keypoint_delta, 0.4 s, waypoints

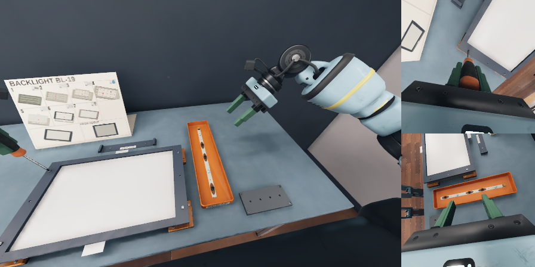R 113 276 364, -64 76 -11, -18 -1 98, 62. L -555 294 247, 1 100 1, 50 0 -86, 29. Base. Head -10 45. Camera 491, 0 70 71, 100 0 0

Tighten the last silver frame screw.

R500500501500500499499501499 L501503504465500523530500475 B500500500
